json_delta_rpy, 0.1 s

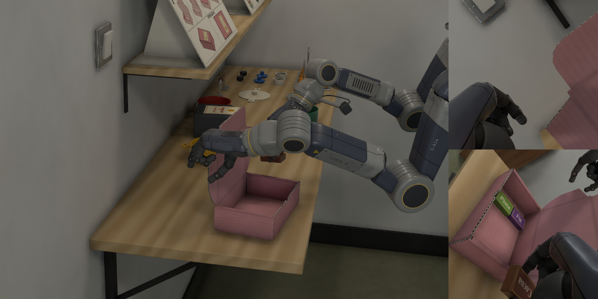R 525 57 107, 37 -5 -93, 13 99 -1, 17, tips 15 25 124, 14 70 125, 7 45 62, -10 42 56, -22 42 51. L 597 373 175, 50 0 -87, -87 0 -50, 23, tips 15 -20 124, 15 -73 126, 7 -43 74, -10 -40 66, -21 -39 59. Base. Camera 37 1744 799, 33 -87 -36, -93 -36 2

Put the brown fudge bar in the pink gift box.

{"right": {"position": {"x": 1.0, "y": 24.7, "z": -1.6}, "rotation": {"roll": 0.1, "pitch": 0.0, "yaw": 2.2}, "grip": 0.02}}
